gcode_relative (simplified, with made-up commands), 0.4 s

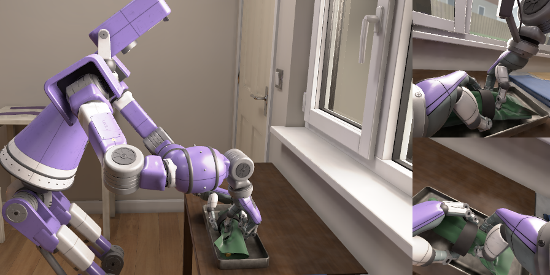R 485 -353 34, -44 17 -88, 89 0 -45, 21, tips 15 30 123, 23 66 125, 6 65 125, -10 42 57. L 477 -313 42, 12 -70 -70, -98 0 -18, 62, tips 14 -9 124, 21 -86 125, 4 -86 125, -13 -80 122. Base. Camera 271 -1420 584, 12 96 -25, 99 -11 3

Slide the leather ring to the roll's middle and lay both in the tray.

T1 G91 G1 X-1.7 Y-3.7 Z5.0 A0.0 B-2.7 C0.0 S51.2
T1 M100 (thumb) 0.0 -20.8 1.8
T1 M100 (index) 0.3 17.9 0.7
T1 M100 (middle) 0.2 17.4 1.1
T1 M100 (ring) 0.0 -0.6 7.3
T2 G91 G1 X0.0 Y0.0 Z0.0 A0.0 B0.0 C0.0 S47.0
